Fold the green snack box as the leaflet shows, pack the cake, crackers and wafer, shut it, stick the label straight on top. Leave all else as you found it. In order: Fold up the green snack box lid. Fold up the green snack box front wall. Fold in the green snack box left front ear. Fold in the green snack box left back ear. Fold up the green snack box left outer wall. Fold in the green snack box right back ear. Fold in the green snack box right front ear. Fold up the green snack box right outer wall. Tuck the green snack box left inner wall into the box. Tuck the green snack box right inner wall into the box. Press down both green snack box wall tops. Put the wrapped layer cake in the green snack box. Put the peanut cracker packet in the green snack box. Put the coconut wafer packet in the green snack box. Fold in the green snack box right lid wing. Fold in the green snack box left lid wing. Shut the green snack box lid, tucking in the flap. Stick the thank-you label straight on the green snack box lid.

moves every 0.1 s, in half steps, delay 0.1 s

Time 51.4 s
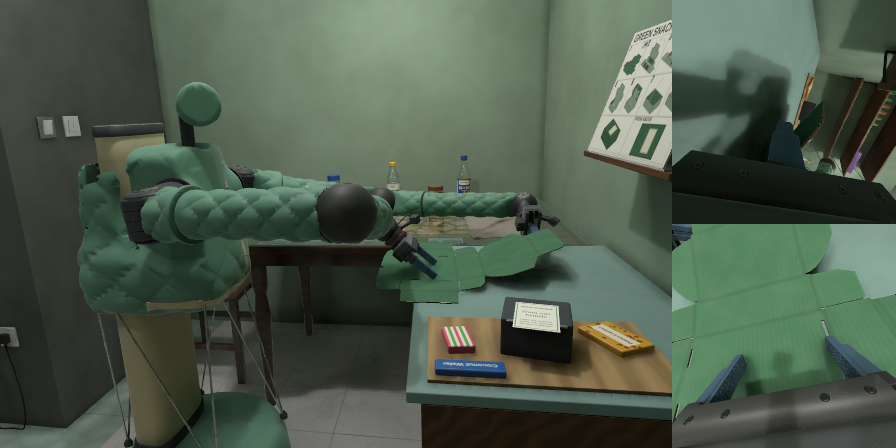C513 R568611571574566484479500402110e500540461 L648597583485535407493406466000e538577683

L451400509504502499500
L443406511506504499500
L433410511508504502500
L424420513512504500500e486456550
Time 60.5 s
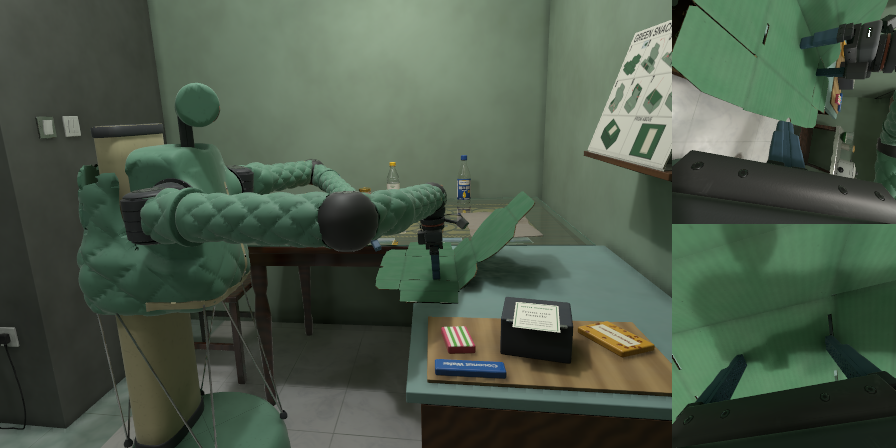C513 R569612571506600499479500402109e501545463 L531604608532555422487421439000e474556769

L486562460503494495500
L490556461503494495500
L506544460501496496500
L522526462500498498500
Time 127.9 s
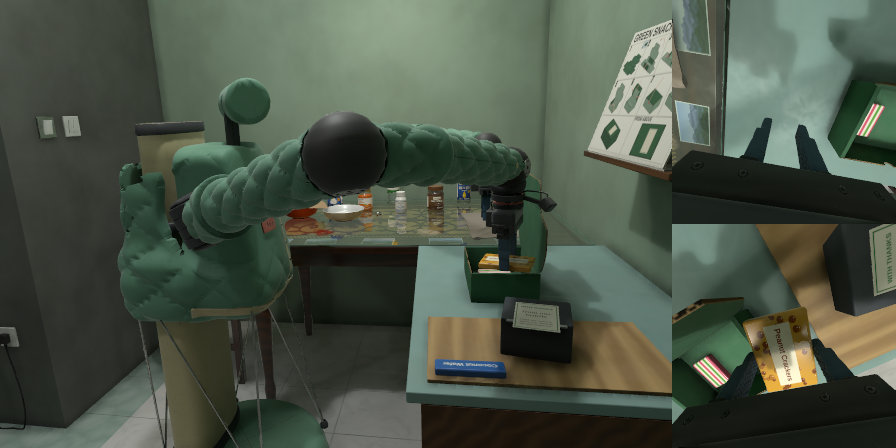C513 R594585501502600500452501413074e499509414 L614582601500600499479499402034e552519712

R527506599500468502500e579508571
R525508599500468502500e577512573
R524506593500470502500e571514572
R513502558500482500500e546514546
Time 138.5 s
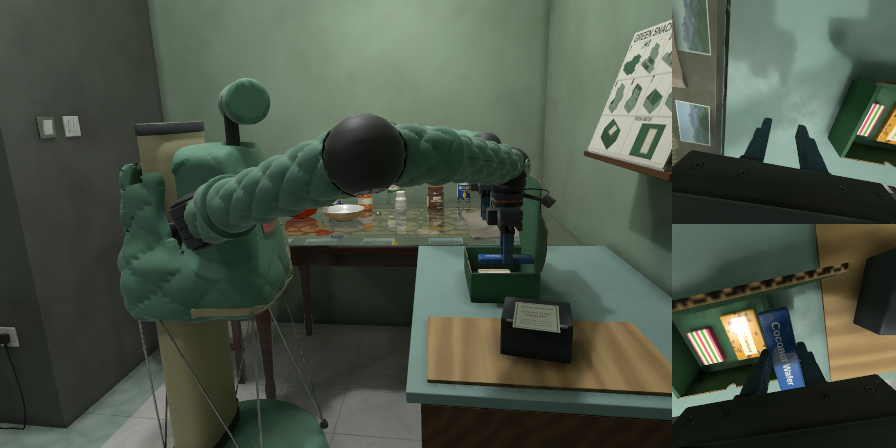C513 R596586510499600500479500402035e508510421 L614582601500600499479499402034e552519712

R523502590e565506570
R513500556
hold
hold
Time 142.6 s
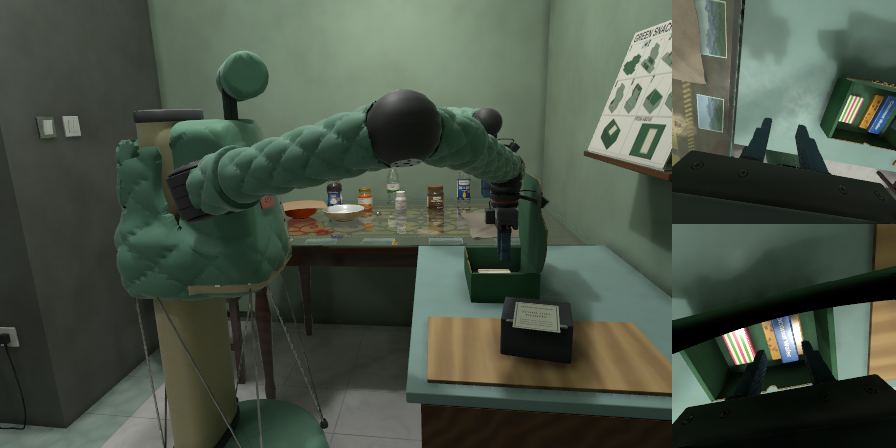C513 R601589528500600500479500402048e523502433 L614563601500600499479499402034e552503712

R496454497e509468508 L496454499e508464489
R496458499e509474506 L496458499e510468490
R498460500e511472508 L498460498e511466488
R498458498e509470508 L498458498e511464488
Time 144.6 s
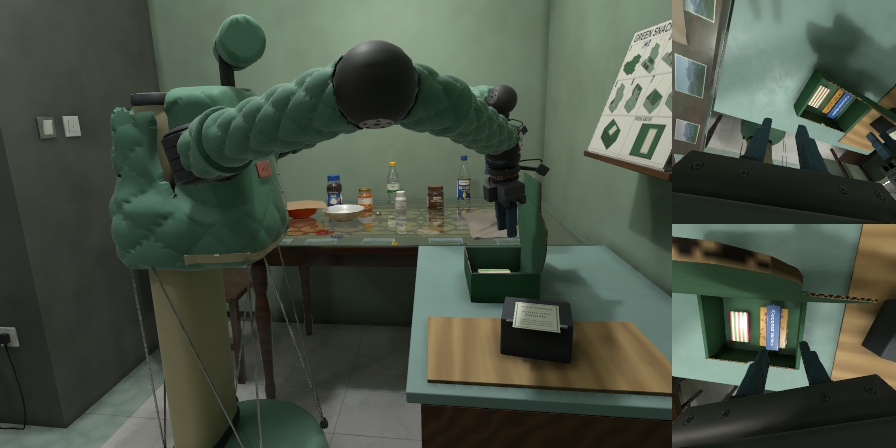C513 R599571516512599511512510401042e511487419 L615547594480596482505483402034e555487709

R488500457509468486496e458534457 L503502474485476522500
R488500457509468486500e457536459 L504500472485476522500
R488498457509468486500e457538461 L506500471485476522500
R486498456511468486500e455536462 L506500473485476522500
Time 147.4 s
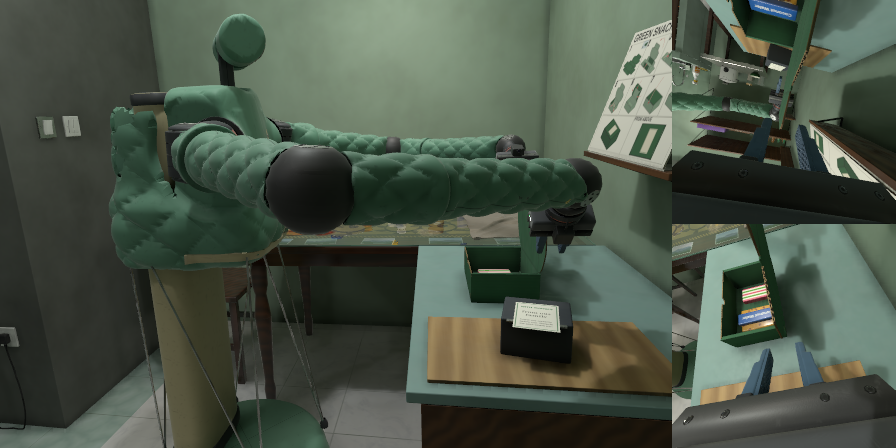C513 R611574487514575564598499479032e488518398 L627544564480524405598499479034e554533712

Le512460492
Le513468488
Le513468486
Le513462486
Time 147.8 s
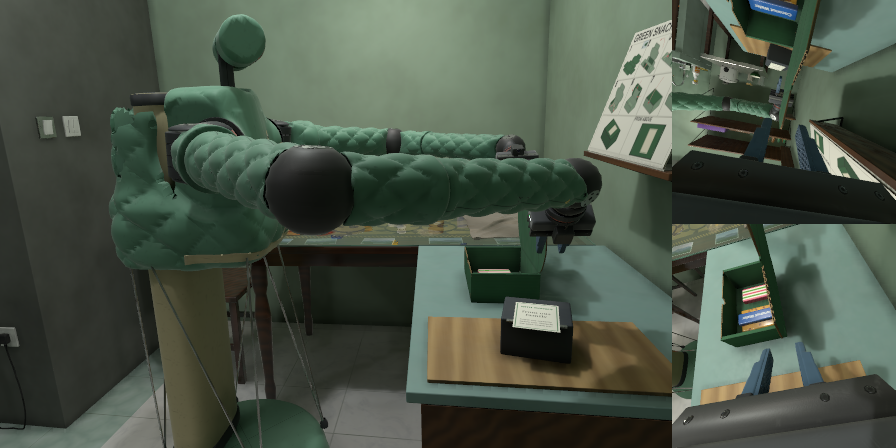C513 R611573487514575564598499479032e488519398 L627544564480524405598499479034e555525713

Le511468488
hold
hold
hold
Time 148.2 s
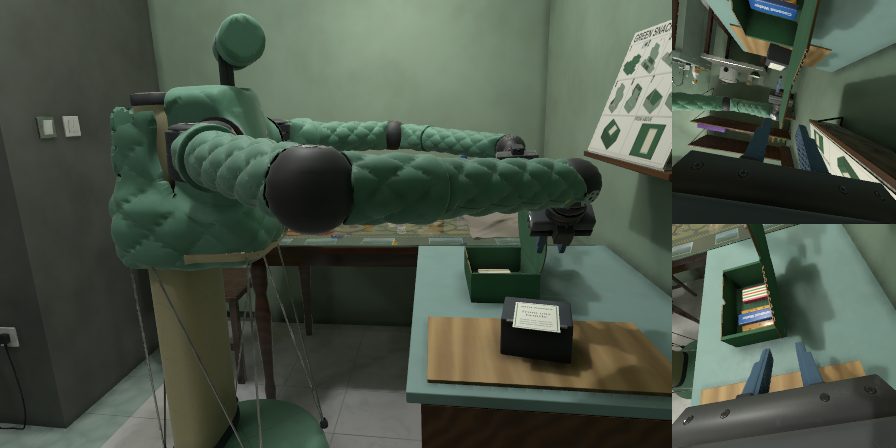C513 R611574487514575564598499479032e488518398 L627544564480524405598499479034e555518713

hold
R505502527 L494502480
R510506553498500500500 L490506461500498500500e521532467
R514508564e551506533 L489508453e522544464
R512504560e547504532 L490506459e522544462
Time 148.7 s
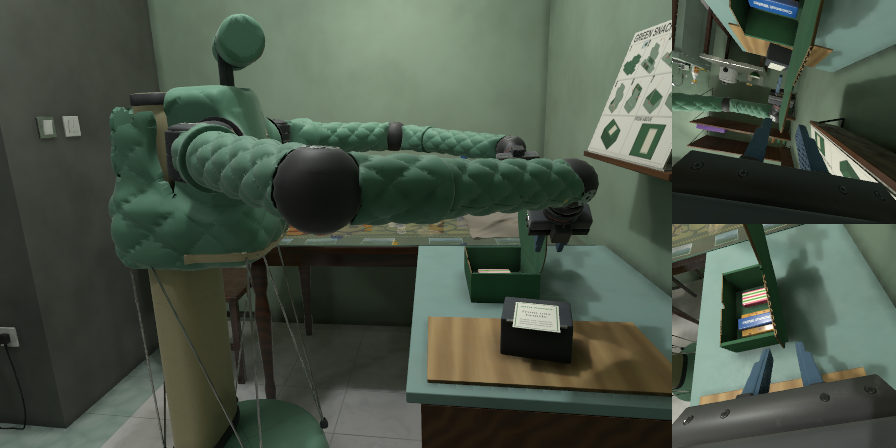C513 R612575493514575564598499479032e491519400 L626545560480524405598499479034e557520711

R505500538e534506523 L493500474500500500500e516530471
R498500512
L496494499
R498494500500500500468 L496494499500500500466
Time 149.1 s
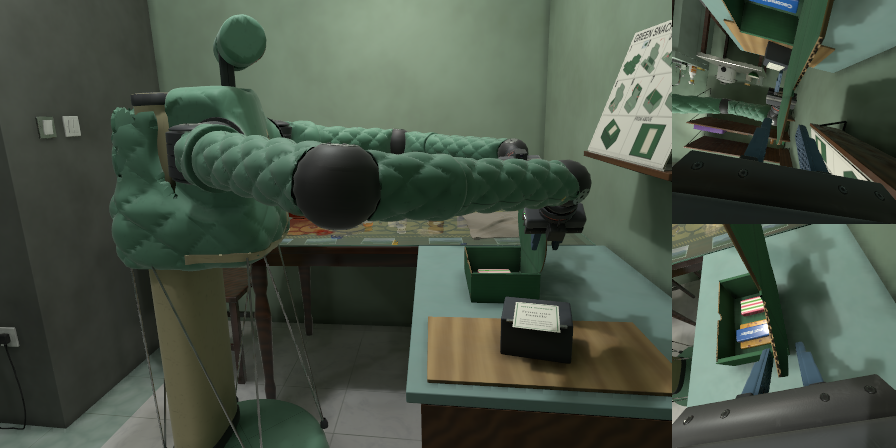C513 R614576501514576564598499479032e496519403 L625546554480524405598499480034e559525707

hold
hold
hold
hold
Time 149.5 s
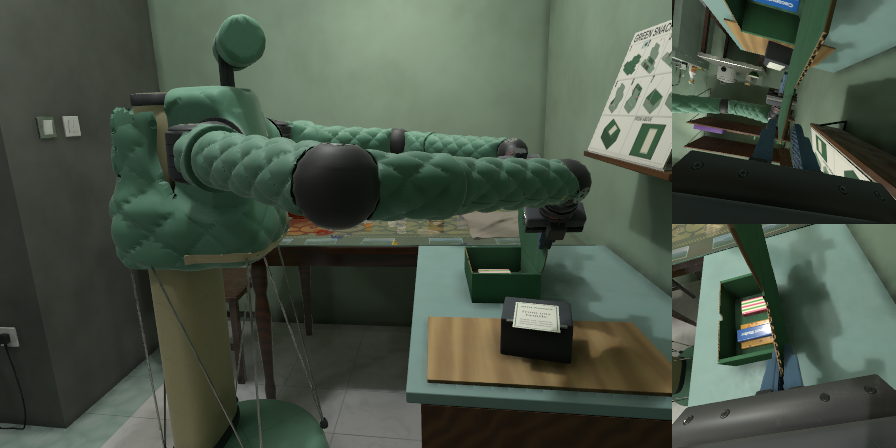C513 R614576501514576564598499479002e496519403 L625546554480524405598499480011e559525707

hold
L496498501499500496500
L492498500497500485500e499528496
L487500502493500472500e491548502
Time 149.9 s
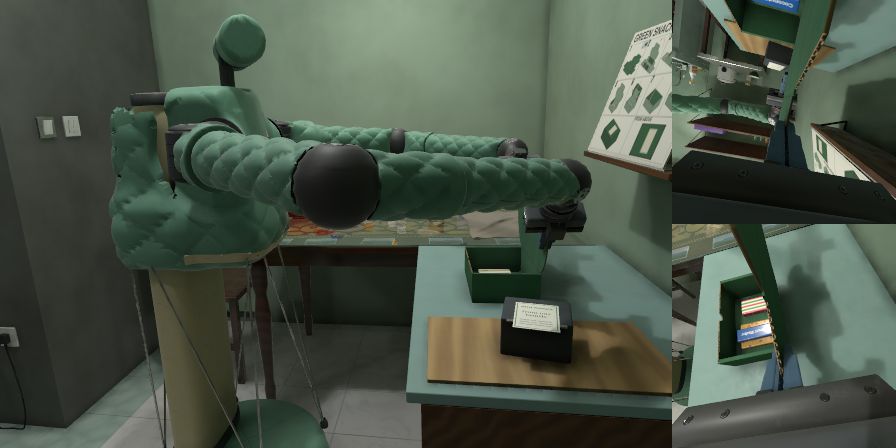C513 R614576501514576564598499479002e496519403 L625546554480524405598498479002e559526707

L485500503493500464500e489558502
L485500503491500464500e487562502
L485502503491500464500e488562500
L485502503491500464500e486564499
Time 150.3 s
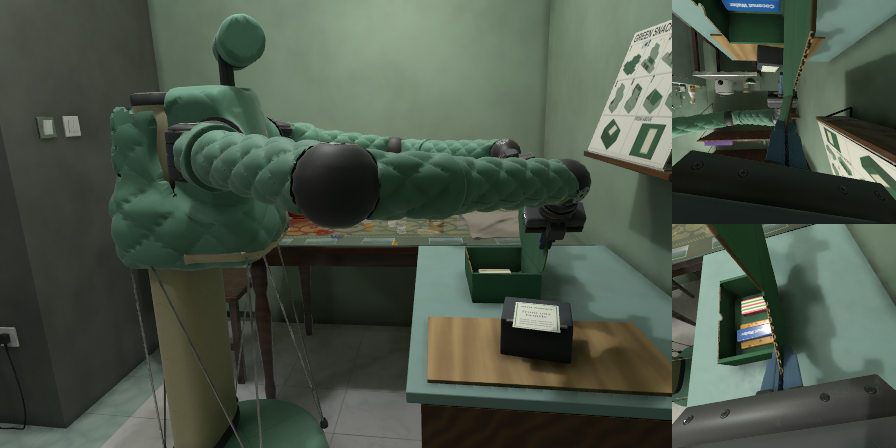C513 R614576501515576564598499479002e496518403 L622546554487524404594471480002e554537711

L487504503491500464500e486558499
L487504502489500463500e488546498
L487506502490500461500
L487506502491500462500
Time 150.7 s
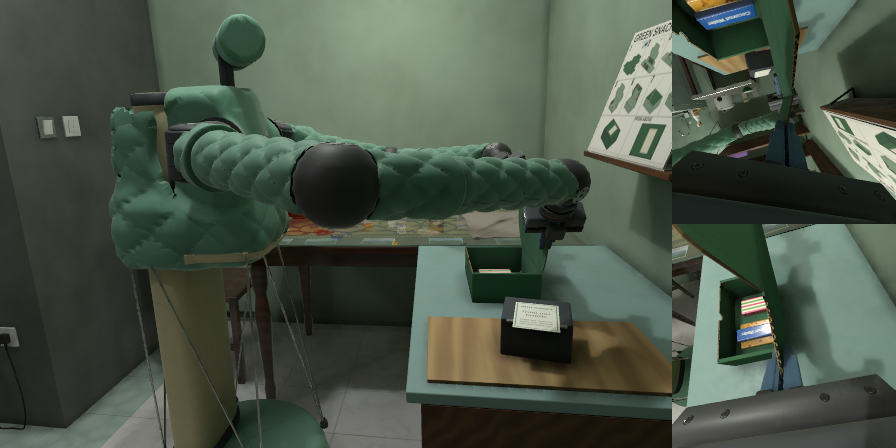C513 R614576501515576564598499479002e496518403 L620548555492521403584449482002e551544712

L487506502491500464500
L487508502491500464500
L489508502491500464500
L489508502491500464500
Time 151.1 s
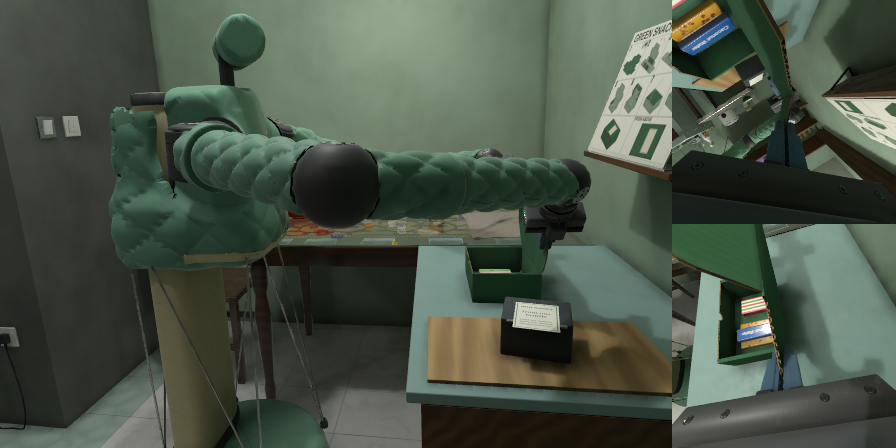C513 R614576501515576564598499479002e496518403 L617550556498516401564424486002e547553714

L492508500491500464500
L492510500491500464500e488548487
L492510500491500464500
L492510500491500464500
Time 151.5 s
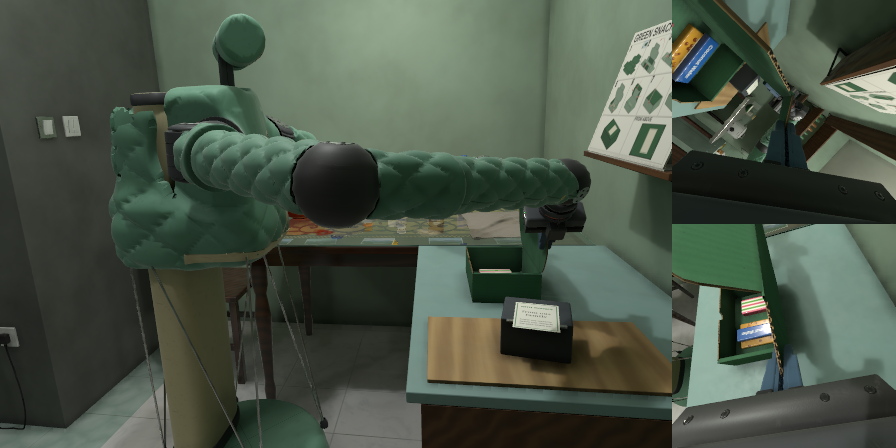C513 R614576501515576564598499479002e496518403 L616552556501511401544411491002e544560715

L494510501491500464500
L496510499491500464500
L496510499493500466500
L496510499493500466500
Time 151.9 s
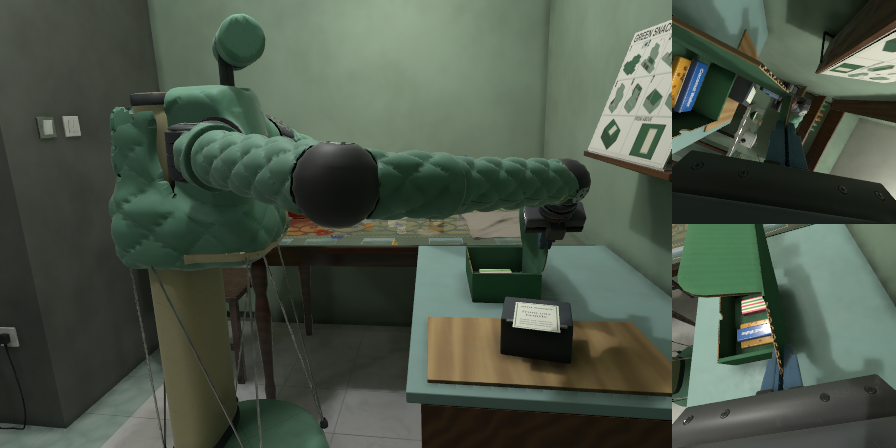C513 R614576501515576564598499479002e496518404 L615555556503504400515401497002e538573712

L496510499491500464500e486558471
L498510500491500464500
L500510498491500464500
L500510498491500464500
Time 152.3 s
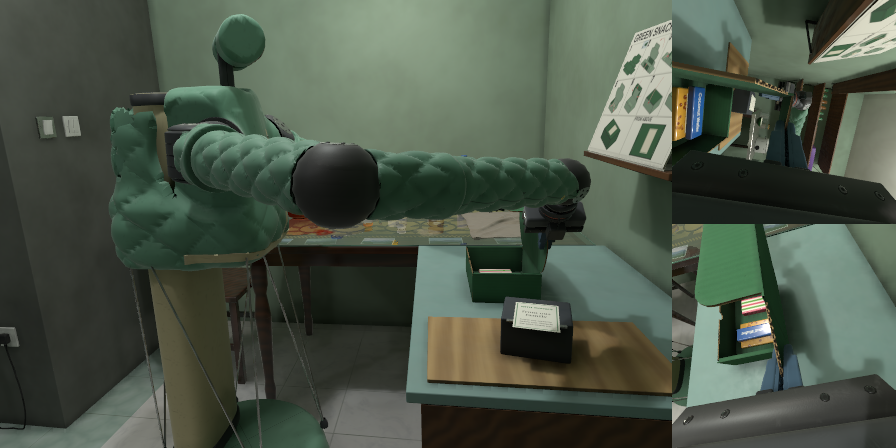C513 R614576501515576563598499479002e496518403 L615558556503497400488401502002e534585707

L500510498491500464500
L500508498493498466531
L498504500494498478500
R498498502500500500500 L498498502500500500500
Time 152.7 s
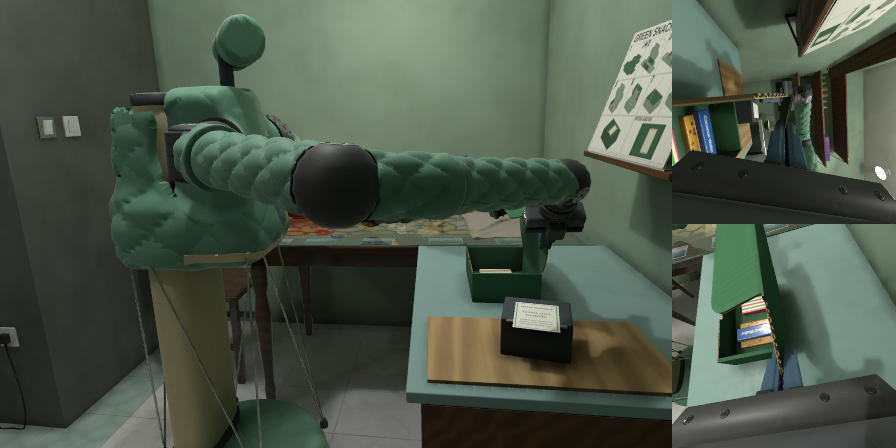C513 R614575501514576564598499479002e496518404 L615560556502492400467406506002e531592703

hold
hold
hold
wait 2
R498496502 Le512486500
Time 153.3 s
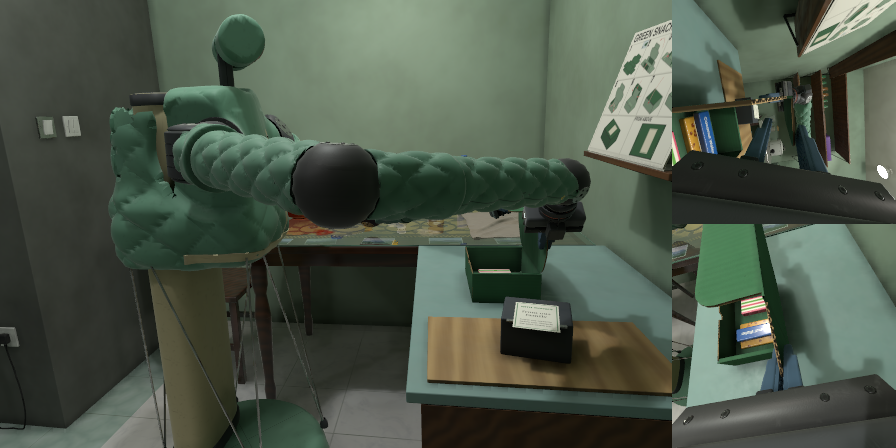C513 R614576501515576563598498479002e496518404 L615560556502492400467406506033e531592703

Le522462515
Le524450521
Le525450519
Le523452515
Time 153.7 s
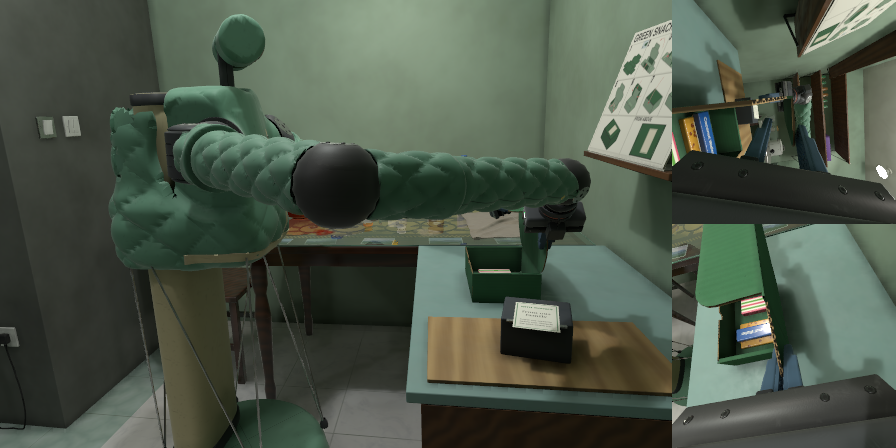C513 R614576501515576563598499479002e496518404 L615560556502492400467406507033e534585707

Le524452513
Le523454509
Le523456507
Le518470502
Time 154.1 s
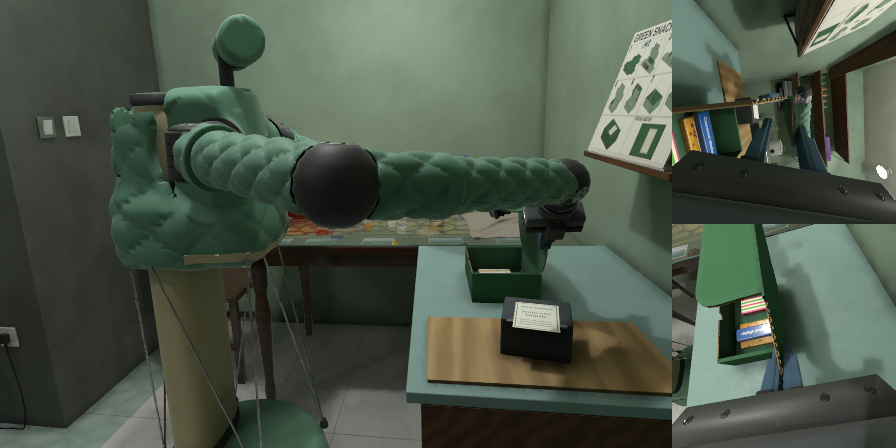C513 R614576501515576563598498479002e496518403 L615560556502492400467406507033e539571713

hold
hold
hold
L504498531e488520500
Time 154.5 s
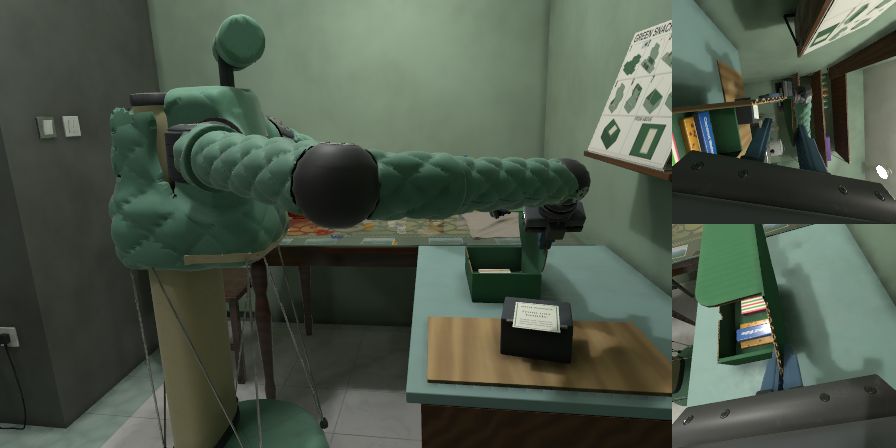C513 R614576501514576563598499479002e496518403 L615560556502492400467406507033e540569714

L510500559500502498500e472532509
L510500559507506487500e479530502
L504498542513512476500e494524489
L500498529516516471500e504522478
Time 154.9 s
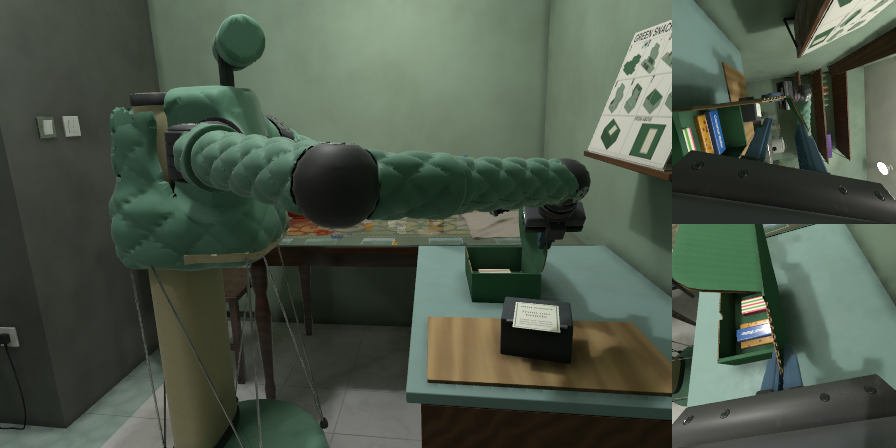C513 R614576501514576564598499479002e496518403 L617561565500495400464407505033e535573716

L501500527517516469500e510508482
L500498529516516471500e517490489
L502496531517516469500e519478496
L502500531517516469500
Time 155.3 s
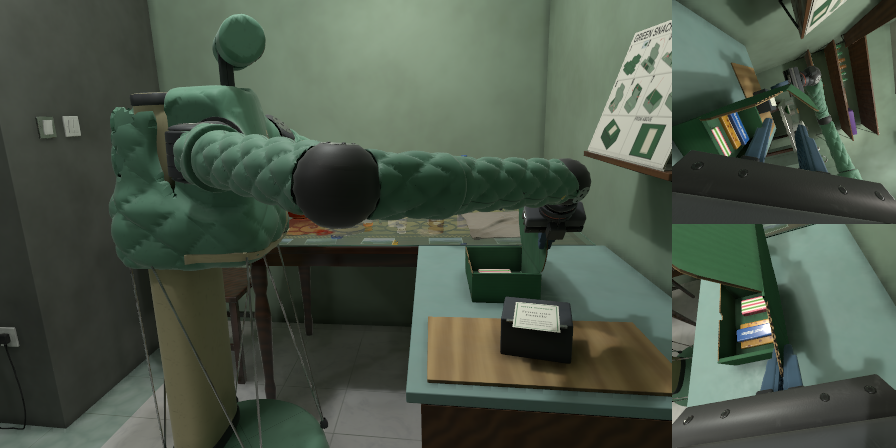C513 R614576501514576564598499479002e496518404 L618561572488508401444417500033e535573716

L500498531516516471500
L502498531518516471500
L504498529518514471500
L505500527517514469500
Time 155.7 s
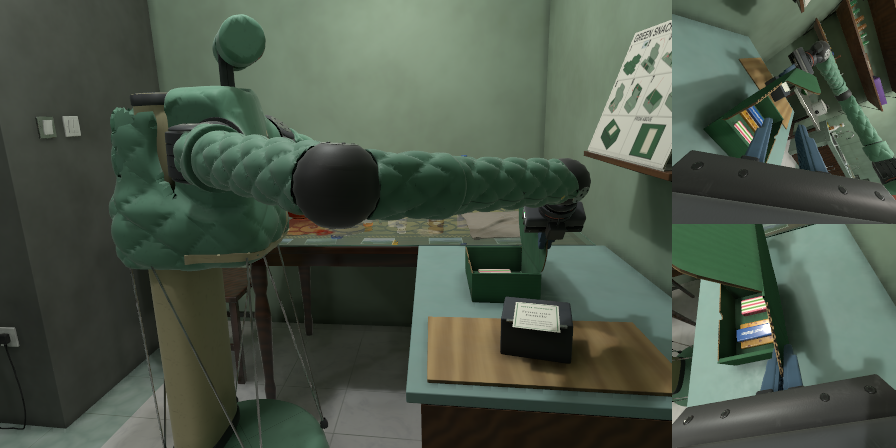C513 R614576501514576564598499479002e496518403 L618561579480524405426432498033e538567717

L505502524516516471500
L507506518518516471500
L510508510519516469500
L513512505517516469500e529482475
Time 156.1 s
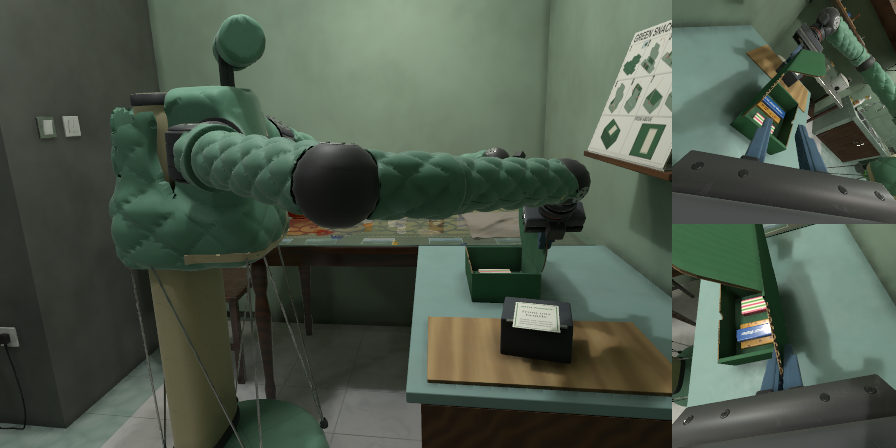C513 R614576501514576564598499479002e496518403 L621563584477543413411454501033e542561717

L516514499516516471500e530482473
L517516495516514471500
L518516491517514469500
L518518491519516469500
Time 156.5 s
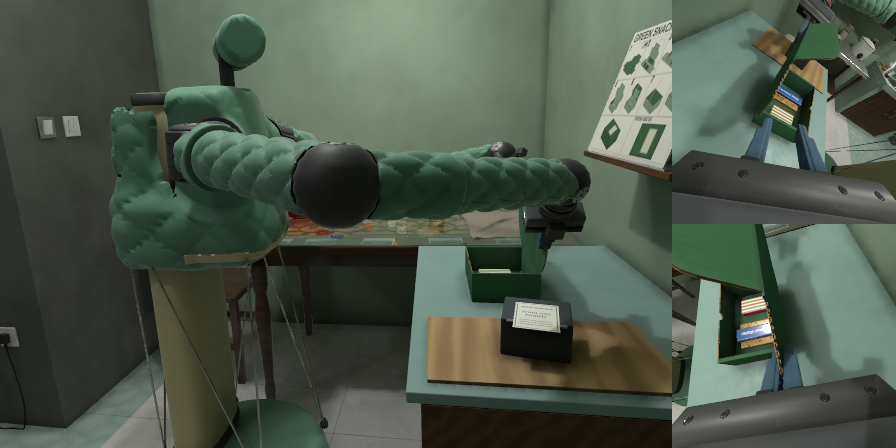C513 R614576501514576564598499479002e496518403 L624566584478556420404472506033e545557714

L518516491518516471500
L518514489516514471500
L514516482516514471500
L506516462513510478500
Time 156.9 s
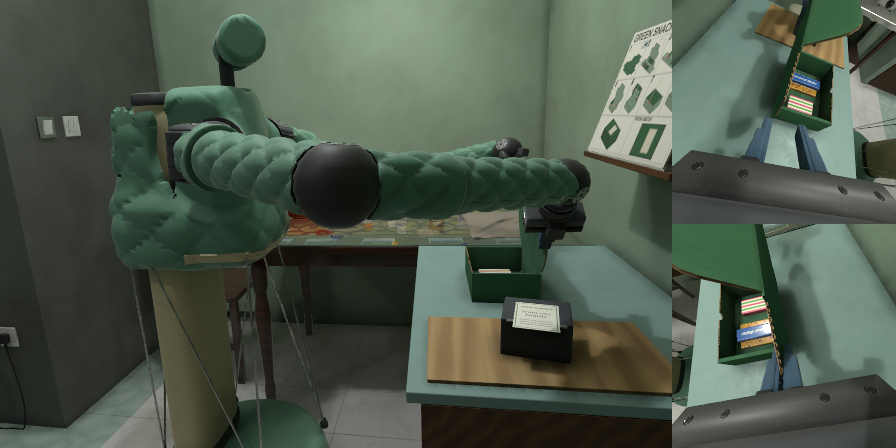C513 R614576501514576564598499479002e496518403 L629571582484570430402493516033e550555709

L497518442507506487500
L492514439e526510452
L490510447
L491502472
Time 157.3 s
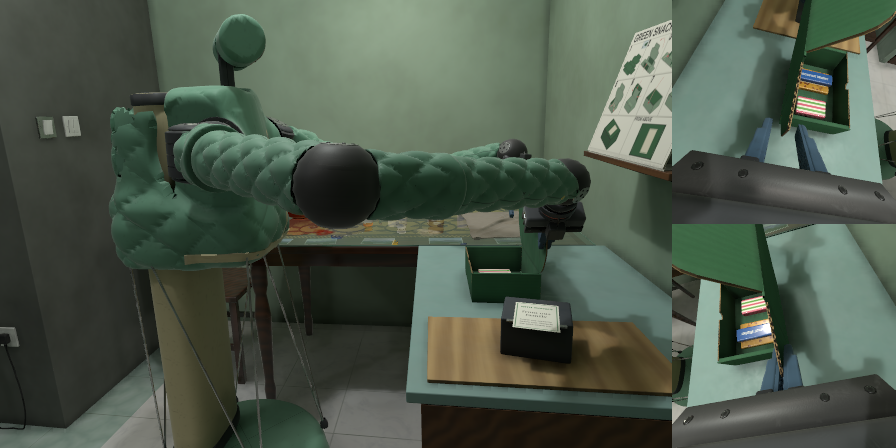C513 R614576501514576564598499479002e496518403 L629575572488576436402502521033e555555702

hold
L498496502
L498498502500500500467
hold
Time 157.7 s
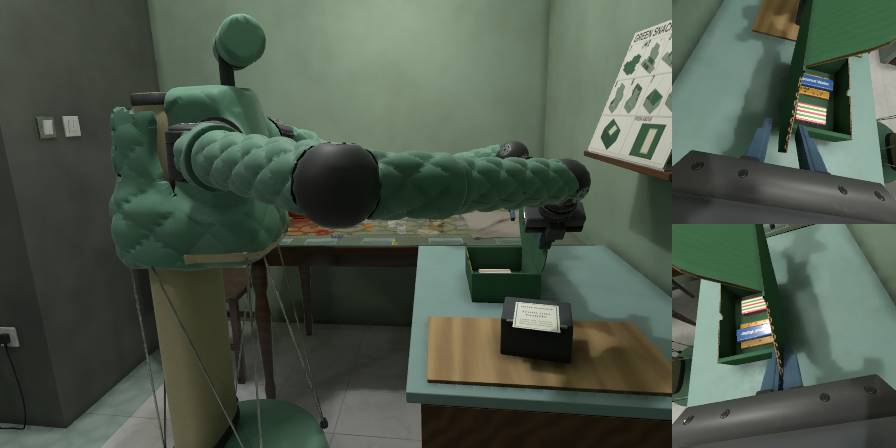C513 R614576501514576564598499479002e496518403 L628576568488575436402502521033e556556700

L500496500
hold
hold
hold
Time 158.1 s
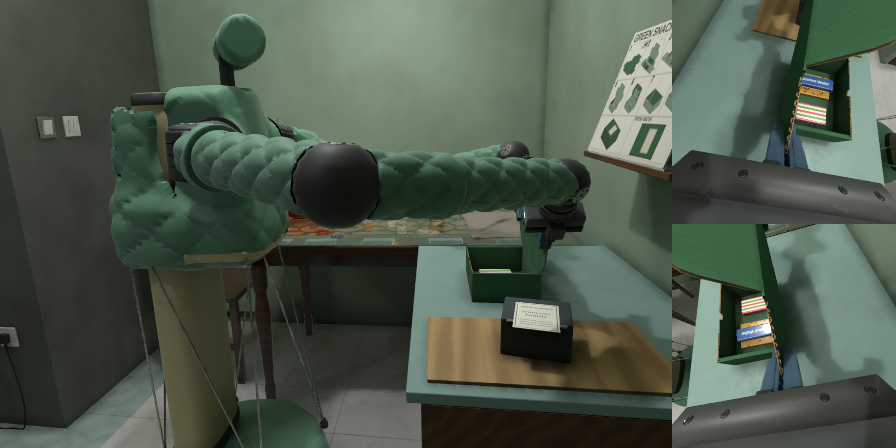C513 R614576501515576564598499479002e496518403 L629576568488576436402502521003e556556700

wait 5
R497496504
hold
hold
hold
R498498502 Le508494491
Le510472500
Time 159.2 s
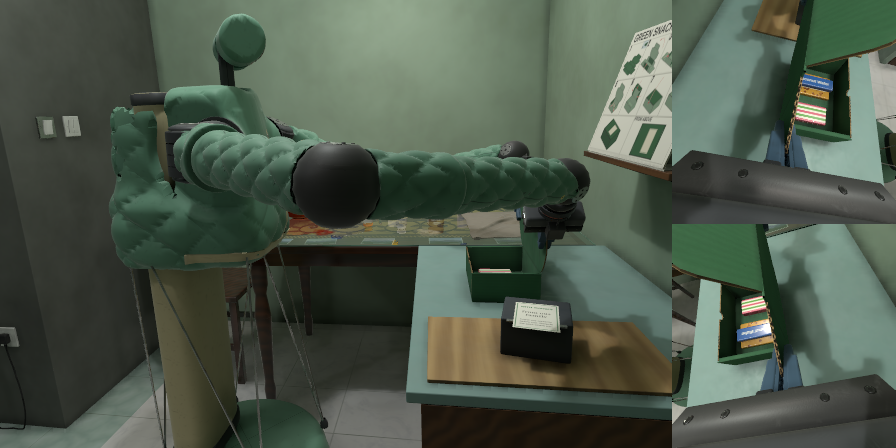C513 R614575501515576564598498479002e496518403 L629576568488576436402502521002e556556700

Le513454505
Le514452503
Le515454499
Le513456498
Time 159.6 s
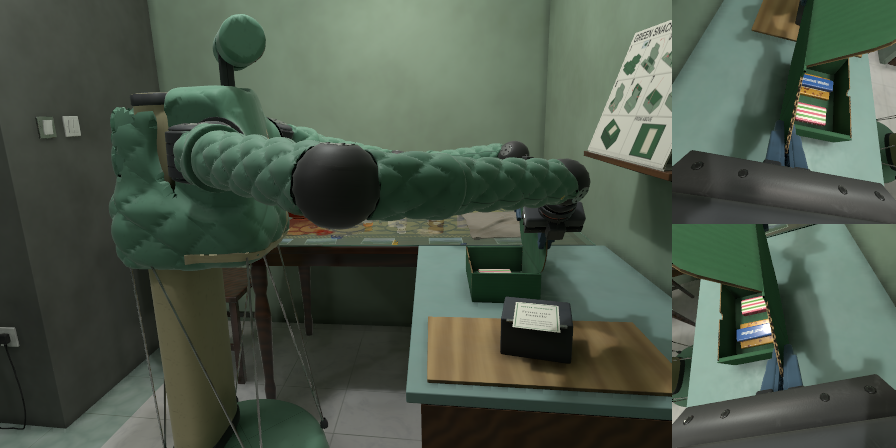C513 R614576501515576564598498479002e496518403 L629576568488575436402502521002e557546703

Le513454497
Le513450497
R498496502 Le514452493
Le515456489
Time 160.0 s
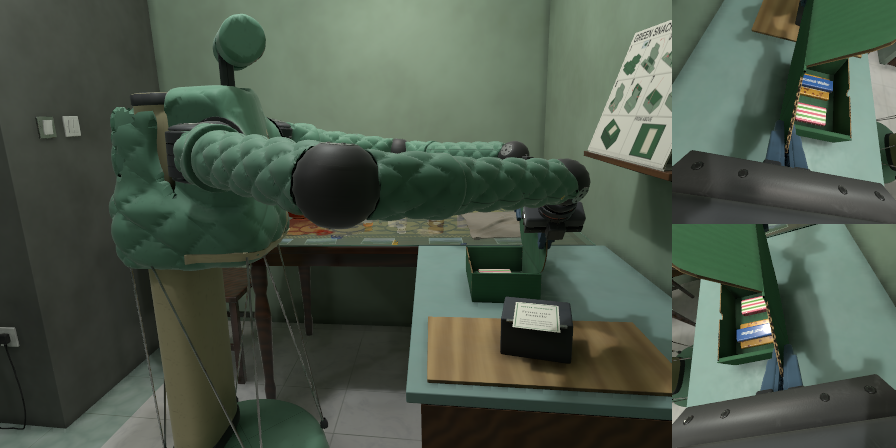C513 R614576501515576564598499479002e496518403 L629576568488575435402502521002e559535705

Le512456490
hold
hold
hold
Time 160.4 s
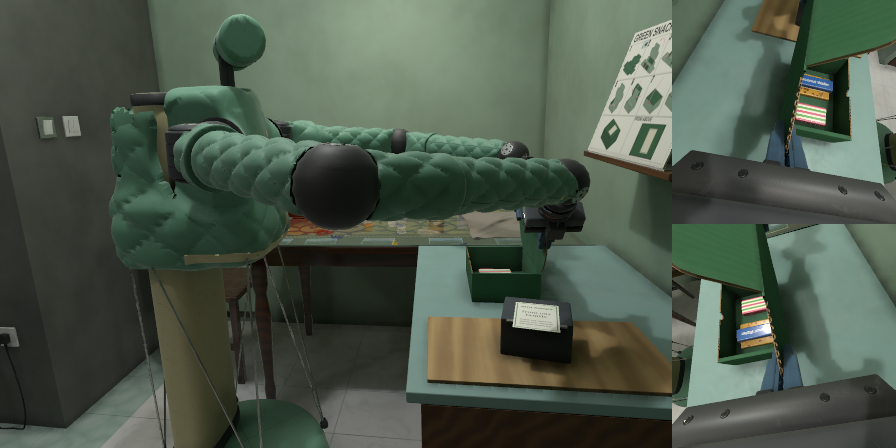C513 R614575501515576564598498479002e496518403 L629576568488575435402502521002e560526706

R495498505500516500500 L494498499500484498500
R491498506500532500500 L490498500500468498500e493486513
R488498508500538500500 L486496499500462498500e493482513
R490498508502536500500 L488498500500462500500
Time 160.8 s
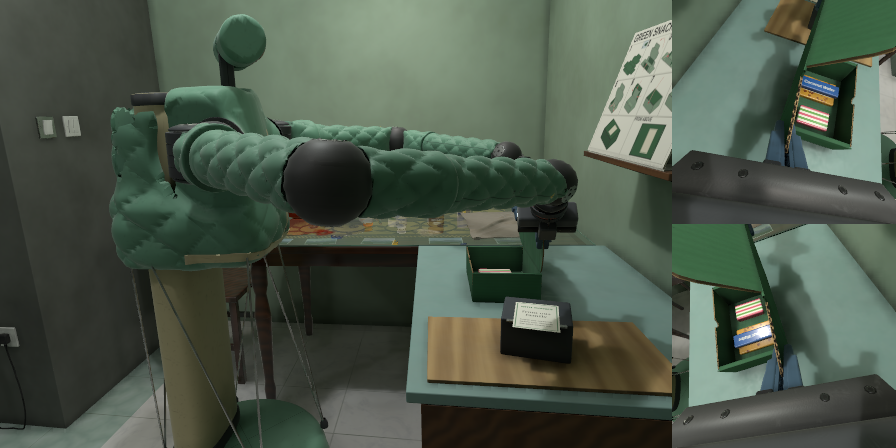C513 R613575502525575561593498464002e493517401 L628576568498575434400502506002e558524709

R490498508502536500500 L491498496500464500500
R490500508500538500500e500472500 L491500496500462500500
R490498510500538500500e504464503 L489498496500462500500
R492498511502538500500 L487498495502462500500
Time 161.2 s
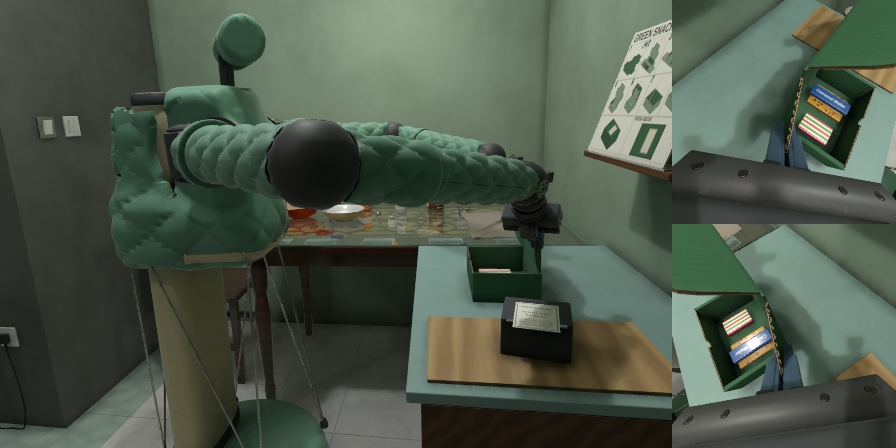C513 R611576503541575552580498440002e489511399 L626576568517574435403502477002e555519713

R492498511500538500500 L487498493500462500500
R492498511500538500500e516492509 L489498494500464500500e511490484
R492500511502536500500e520502512 L489500494500464500500
R492502511502536498500 L487500493500464500500
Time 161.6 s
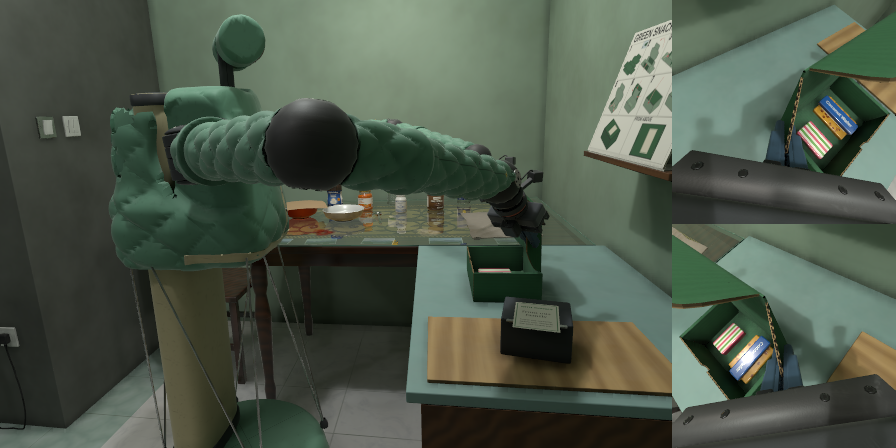C513 R610575505556574537556498417002e489505399 L623576567536574444415502448002e555516714

R491500513500536498500 L487500491500464498500
R491500513500538498500 L487500491498464498500
R491500513501536496500 L487500491498464498500
R491500513501536494500 L489500492497464495500e521520466
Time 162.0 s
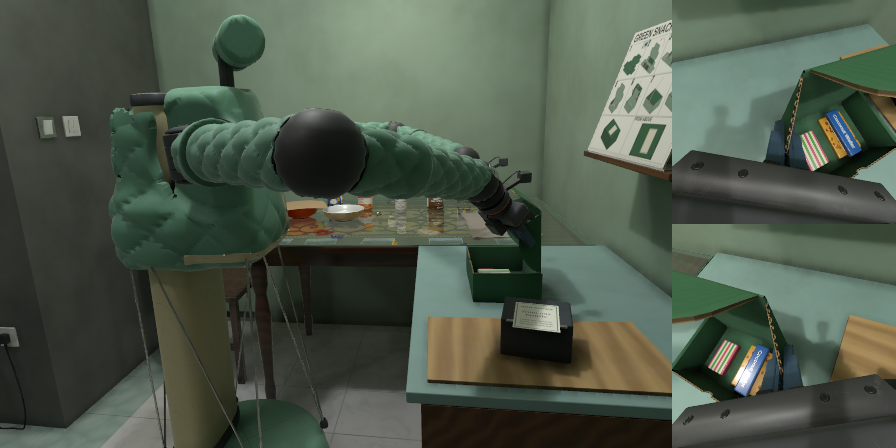C513 R608576506565573521534498406002e491508400 L621576566550573453430503429002e556519712

R493502513501536494500 L489502492497464495500
R493502513502536492500e540524524 L489500492497464495500
R493502513502536492500 L489502492495464493500
R493504513502534490500 L487502491495466493500
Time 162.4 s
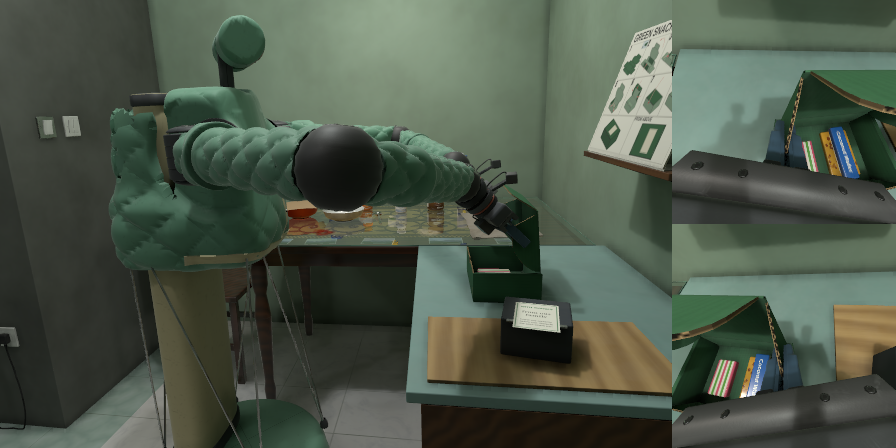C513 R607576509572570503506498400002e497513404 L619577564564569468453503412002e560523706

R491506513503532484500 L485504493493468486500
R489508512502528480500 L485508493491472482500
R485510511501526476500 L483510494490474480500
R485512511499524473500e527544526 L482510496489478475500e508542469
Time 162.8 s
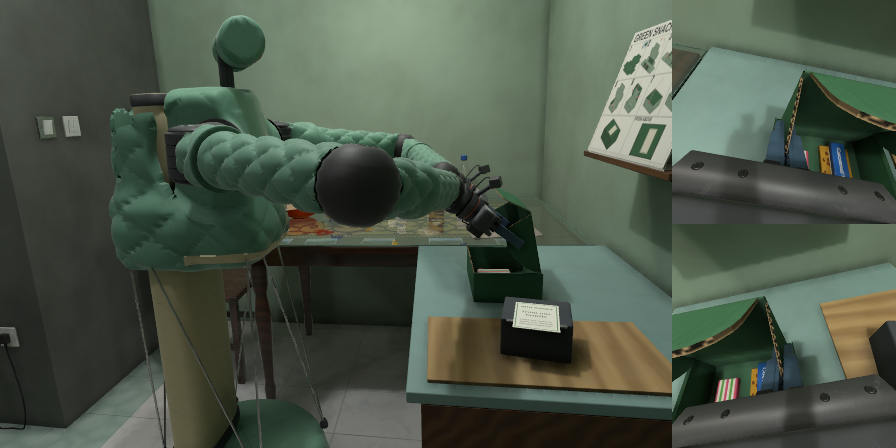C513 R605577511579560485482500402002e504520409 L616578563578560481475501403002e563530699

R484514509498514469500e516544520 L482514498489486471500
R480518506495506466500e506546511 L479516502490494467500
R480520506493502464500e502554511 L479518502491498464500
R483522505493502462500e503554513 L481520502491498464500
